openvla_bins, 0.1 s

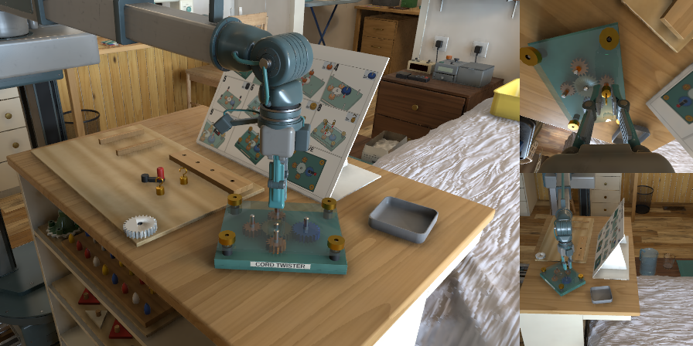R 30 38 734, -1 90 44, 20 -43 88, 15. Base. Camera 430, 2 -90 -44

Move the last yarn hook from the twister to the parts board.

128 127 127 128 128 128 0 128 128 128
